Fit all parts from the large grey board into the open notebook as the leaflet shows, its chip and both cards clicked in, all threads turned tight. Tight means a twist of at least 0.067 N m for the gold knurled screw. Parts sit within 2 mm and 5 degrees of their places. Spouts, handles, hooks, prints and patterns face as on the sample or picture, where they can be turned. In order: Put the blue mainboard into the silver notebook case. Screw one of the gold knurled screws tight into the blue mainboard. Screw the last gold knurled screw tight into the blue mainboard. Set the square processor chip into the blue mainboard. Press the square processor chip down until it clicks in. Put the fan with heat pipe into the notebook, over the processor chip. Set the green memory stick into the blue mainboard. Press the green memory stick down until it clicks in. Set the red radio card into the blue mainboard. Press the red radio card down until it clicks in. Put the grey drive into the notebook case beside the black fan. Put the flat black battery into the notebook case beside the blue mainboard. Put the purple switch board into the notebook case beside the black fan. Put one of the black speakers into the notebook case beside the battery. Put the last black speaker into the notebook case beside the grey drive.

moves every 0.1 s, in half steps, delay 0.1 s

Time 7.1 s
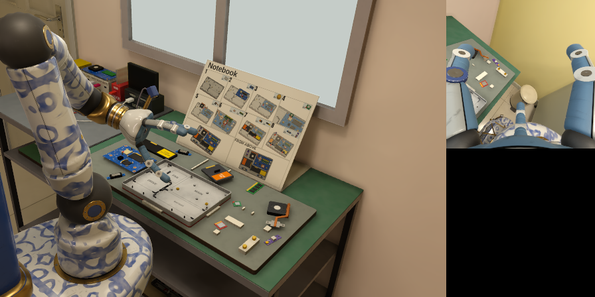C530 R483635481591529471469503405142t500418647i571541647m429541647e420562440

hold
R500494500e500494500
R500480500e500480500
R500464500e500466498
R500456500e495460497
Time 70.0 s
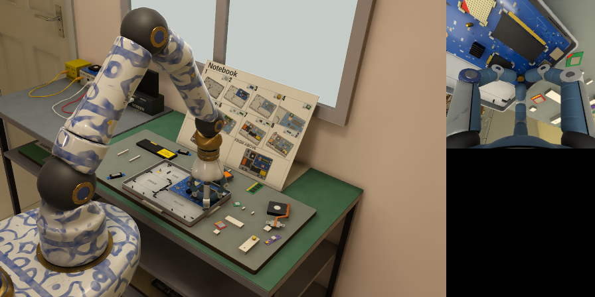C530 R500694511501600498590498456017t500484633i514508633m486508633e466566478

hold
R500500498500498500500
hold
Rt500503500i497499500m503498500
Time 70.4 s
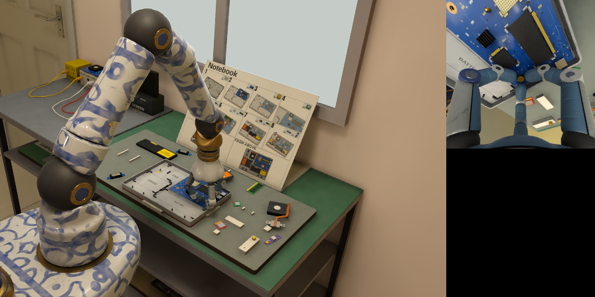C530 R500694511501600499596499474017t500484633i514508633m486508633e468566476

Rt500505500i495498500m504497500
Rt500505500i495497500m504497500
Rt500505500i495497500m505497500
Rt500505500i495497500m505497500
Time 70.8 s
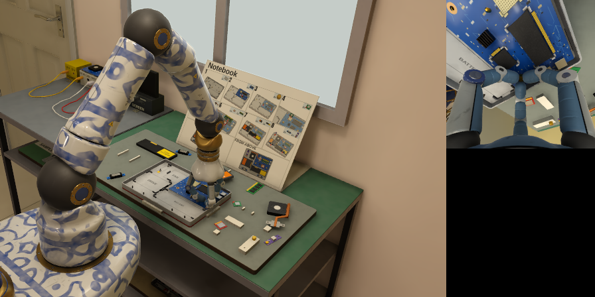C530 R500694511501600499596499473007t500489633i510506633m489506633e468566476

Rt500503497i495497496m505497496
Ri495497495
hold
R500500500500508500500
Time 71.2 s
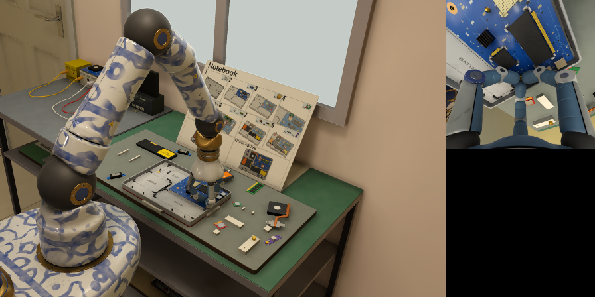C530 R500694511501600499596499473005t500489632i509505633m490505633e468566476

R500500500500546500500
R500500500502588498500e484502515
R500500500502606498500
R500500500502604498500
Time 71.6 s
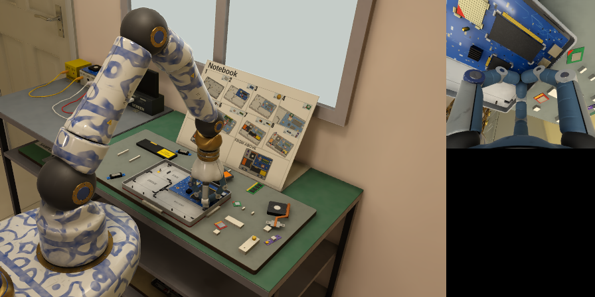C530 R500694511501600499574498433005t500489632i510504632m491506632e466566478

R498500500502576498500t500504498i493500496m504495496
R498500500502544500500i492500496m504493496
R500500500500520500500t500504498i491500495m505492495
Rt500505497i490499494
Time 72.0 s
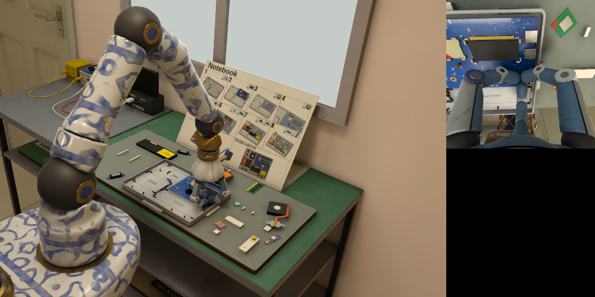C530 R500694511501600499533499406005t500490632i510503632m492507632e462567481

Ri489499494m506492494
R500502500500500500500
R500502500500506500500t500506496i488498492m507491493
R500502500502538500500t500507496i487498492
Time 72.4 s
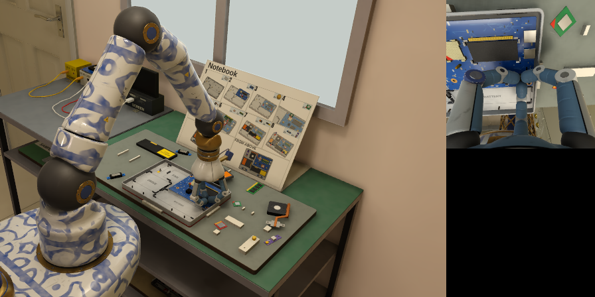C530 R500694511501600499532498405005t500490632i510504632m492507632e462567482

R500502500502572498500t500507495i486498491m508490491
R500502500502588498500t500508495m509488491
R500502500502590498500t500509494i484498489m509488490
R500500500502590498500
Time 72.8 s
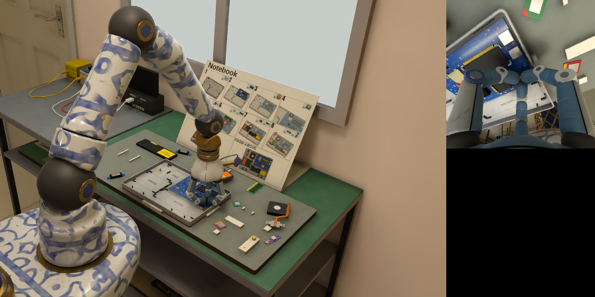C530 R500694511501600499479499402005t500490632i510503632m492507632e459567485

R500500500502586500500i483498488m510486489
R500502500502564500500t500510493i482497487m511486488e490506512
R500502500500540498500
R500500500500520498500t500511492i481497486m512485487
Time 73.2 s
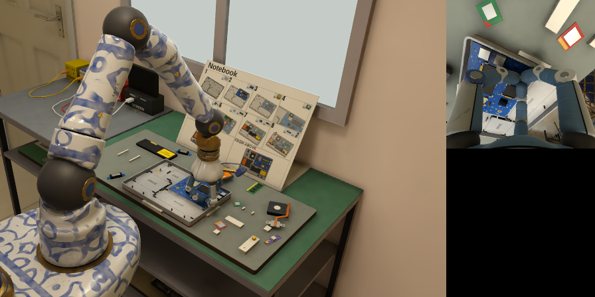C530 R500694511501600499431500427005t500490632i510503632m492507632e455569488

R500500500500506500500
Rt500512491i479497485m513484486
hold
Rt500510493i485494488m512490489
Rt500503498i494499497m504495497
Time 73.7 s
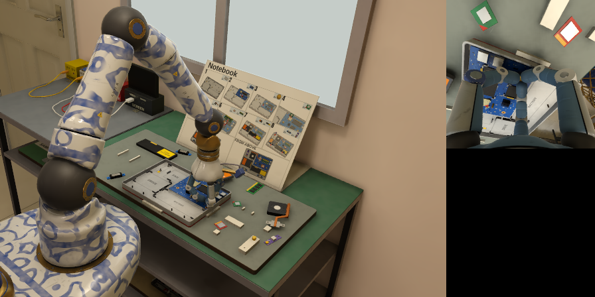C530 R500694511501600499427500431005t500490632i510503633m492507632e454569489

Rt500499500i501500500m499500500
Rt500498500i501501500m499501500
Rt500498500i502501500m498501500
Rt500497500i503502500m497502500
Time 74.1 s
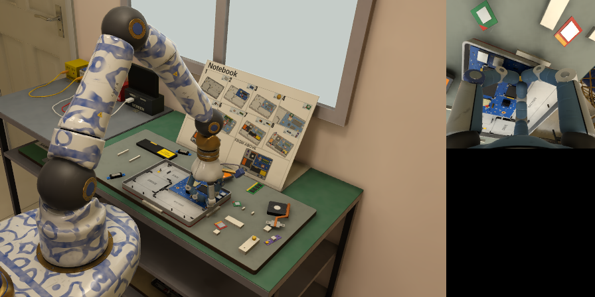C530 R500694511501600499427500431007t500488632i511504633m491507632e454569489

R500500500t500496500i504503500m496502500
Ri502503500m496501500
Rm497500500
Ri500502500
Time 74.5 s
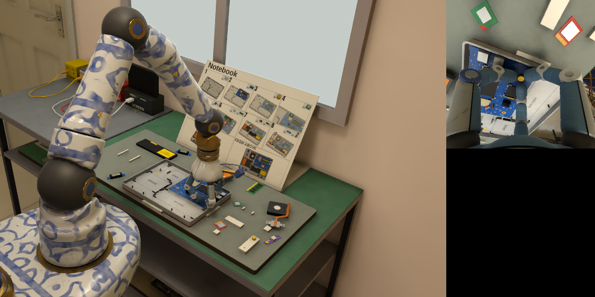C530 R500695511501600499427500431015t500484632i514507633m487509632e454569489

hold
hold
R500500500500492500500
R500500500498456500500
R500498500498418502500
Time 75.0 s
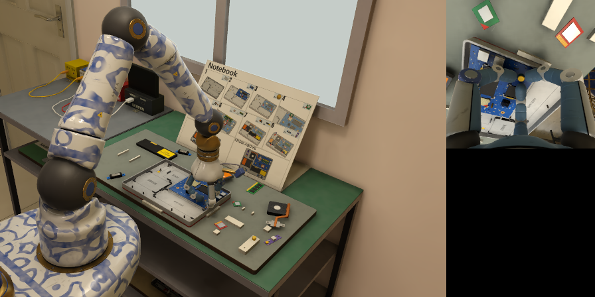C530 R500695511501600499433500426016t500484632i514508633m486509632e454569489

R500496500498400502500
R500496498498396502500
R500498500498396502500
R500500500498396502500
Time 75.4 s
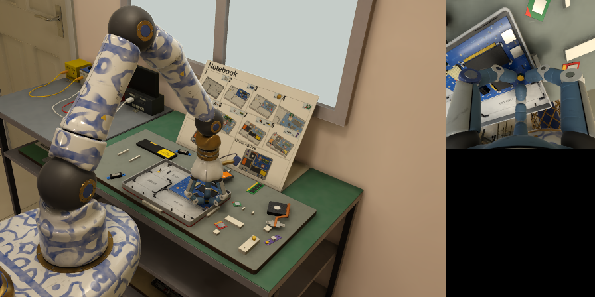C530 R500694511501600499502499400016t500484632i514508633m486509632e458567484

R500500500498396502500e528494473
R500498500498396502500
R502498500498394502500
R500500500498394502500
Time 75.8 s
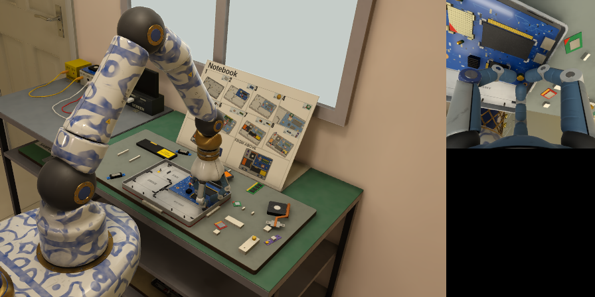C530 R500694511501600499574498433016t500484632i514508633m486509632e464566479

R500500500498396502500
R500500498498396502500
R500500500498396502500
R500500500496396503500
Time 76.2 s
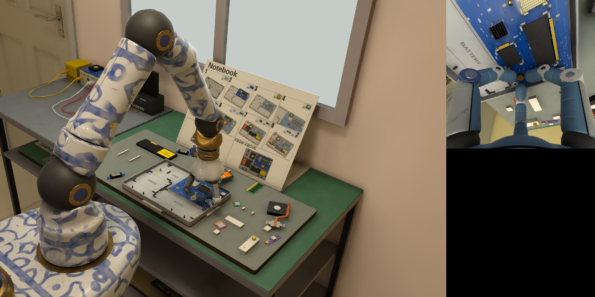C530 R500694511501600499600499507016t500484632i514508633m486509632e469566474

R500500500496396503500
R500500500498396502500
R500500500498396502500e530506472
R500500500498396502500
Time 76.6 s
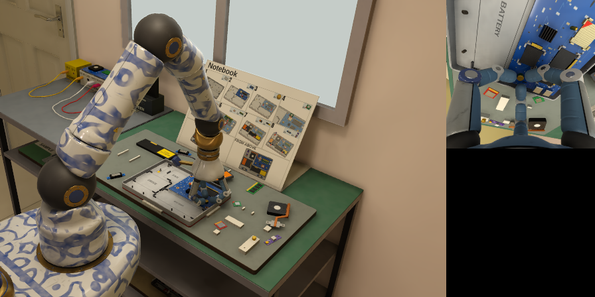C530 R500694511501600498564501577016t500484632i514508633m486509632e474567470

R500500500498396502500
R498500500498396502500
R500500500498396502500
R500500498498396502500
